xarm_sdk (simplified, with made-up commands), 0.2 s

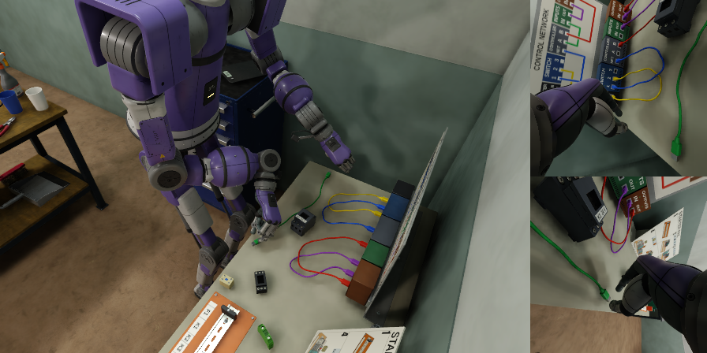R 254 -96 707, -23 -53 -82, 91 -40 0, 10, tips 15 29 124, 15 64 125, 6 43 74, -10 40 66. L 379 257 770, 33 46 -82, -82 57 -1, 7, tips 15 -31 125, 16 -62 126, 6 -44 74, -10 -40 66. Base. Camera 562 -591 1526, -36 62 -70, 85 52 2
right.set_servo_cartesian([254.4, -96.0, 707.2, 179.8, 35.4, 66.1])
right.set_gripper_position(89)
right.move_thumb(15.1, 28.7, 123.9)
right.move_index(15.4, 64.4, 124.9)
right.move_middle(6.5, 43.1, 74.1)
right.move_ring(-9.8, 40.3, 65.9)
left.set_servo_cartesian([378.7, 257.5, 769.5, -179.3, 34.6, -124.5])
left.set_gripper_position(59)
left.move_thumb(15.5, -31.0, 124.7)
left.move_index(15.7, -61.7, 125.7)
left.move_middle(6.5, -43.6, 74.2)
left.move_ring(-9.8, -39.9, 65.8)
base.move(0.0, 0.0, 0.0)

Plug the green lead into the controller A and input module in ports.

right.set_servo_cartesian([255.4, -95.7, 706.9, 179.9, 35.1, 66.3])
right.set_gripper_position(88)
right.move_thumb(15.3, 28.6, 123.9)
right.move_index(15.3, 64.7, 124.9)
right.move_ring(-9.8, 40.4, 65.1)
left.set_servo_cartesian([363.4, 265.2, 768.8, -179.6, 35.0, -115.7])
left.set_gripper_position(61)
left.move_thumb(15.4, -30.9, 124.7)
left.move_index(15.5, -62.3, 125.7)
left.move_middle(6.5, -43.6, 73.8)
left.move_ring(-9.8, -39.8, 65.8)
base.move(0.2, 0.0, 0.0)
